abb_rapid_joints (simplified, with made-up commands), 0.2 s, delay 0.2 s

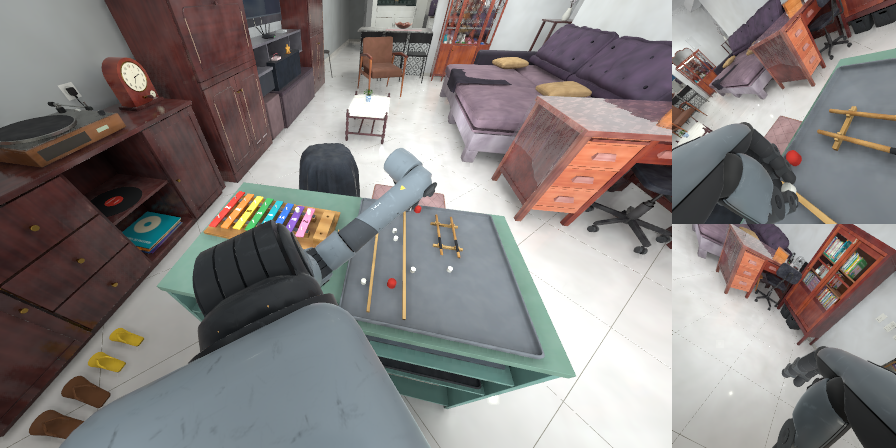R joints -31 69 75 126 94 -99 12, 336 -502 364, 0 0 -100, 100 0 0, 96, tips 17 -13 122, 29 106 123, 6 107 125, -18 107 121. L joints 13 27 12 102 15 -83 17, 574 455 75, 0 -1 -100, -93 -36 1, 5, tips 16 -35 123, 24 -58 125, 6 -55 124, -13 -41 61. Torso joints 600. Base. Head 62 46. Camera 88 71 576, 33 61 -72, 88 -47 0
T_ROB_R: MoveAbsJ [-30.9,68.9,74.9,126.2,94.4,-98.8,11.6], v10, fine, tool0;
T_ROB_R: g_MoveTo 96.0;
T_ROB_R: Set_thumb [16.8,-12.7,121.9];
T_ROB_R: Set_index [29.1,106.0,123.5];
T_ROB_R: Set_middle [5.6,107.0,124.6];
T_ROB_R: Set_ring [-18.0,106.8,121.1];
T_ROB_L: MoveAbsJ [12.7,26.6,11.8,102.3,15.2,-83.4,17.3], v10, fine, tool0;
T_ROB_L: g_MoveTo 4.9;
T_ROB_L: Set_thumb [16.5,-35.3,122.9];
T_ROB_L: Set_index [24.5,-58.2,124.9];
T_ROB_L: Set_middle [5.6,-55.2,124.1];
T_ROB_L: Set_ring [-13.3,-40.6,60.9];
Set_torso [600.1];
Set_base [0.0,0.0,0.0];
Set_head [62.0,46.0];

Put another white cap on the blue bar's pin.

T_ROB_L: MoveAbsJ [1.1,27.2,22.5,113.4,21.1,-86.6,12.5], v300, fine, tool0;
T_ROB_L: g_MoveTo 0.0;
T_ROB_L: Set_thumb [17.7,-45.4,119.9];
T_ROB_L: Set_index [24.5,-52.3,122.9];
T_ROB_L: Set_middle [5.6,-51.8,122.2];
T_ROB_L: Set_ring [-13.3,-41.6,57.4];
